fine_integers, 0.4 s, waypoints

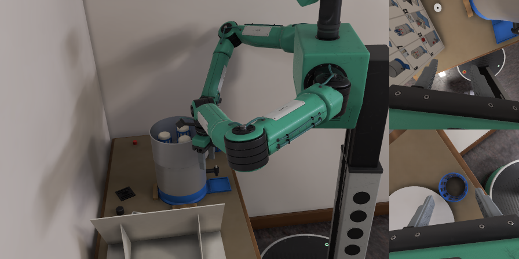R 487 -263 122, -8 -36 -93, -97 23 0, 74. L 465 230 308, 0 -1 -100, -38 -93 0, 58. Base. Camera 307 1423 1150, 14 -85 -51, -99 -12 -6
48733,-26340,12189,17528,-22146,3407,7431,46464,23019,30834,30789,-5995,22,5818,0,0,0

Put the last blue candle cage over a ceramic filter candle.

48301,-28041,7996,17529,-22147,3409,7431,46463,22997,30833,30792,-5996,23,5818,3,1,-3
